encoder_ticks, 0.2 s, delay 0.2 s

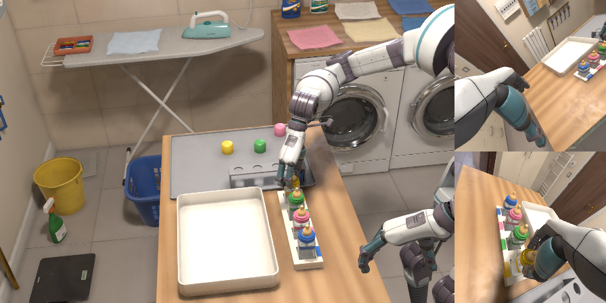R joints 25 57 -25 125 54 -67 11, 537 -250 122, -2 0 -100, 84 54 -1, 42, tips 20 27 153, 30 91 154, 6 89 153. L joints 58 72 -34 117 81 -73 8, 599 353 352, 1 0 -100, -87 50 0, 119, tips 21 14 152, 30 -130 154, 6 -130 154. Torso joints 556. Base. Camera 1194 942 1268, -27 -75 -60, -92 38 -6
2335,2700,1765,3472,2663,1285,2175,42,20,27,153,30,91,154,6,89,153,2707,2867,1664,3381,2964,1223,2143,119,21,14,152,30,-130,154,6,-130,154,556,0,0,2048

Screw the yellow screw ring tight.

2325,2549,1757,3539,2265,962,2674,27,23,44,150,29,79,152,6,85,153,2711,2866,1665,3380,2964,1220,2143,119,21,14,152,30,-130,154,6,-130,154,555,0,0,2048
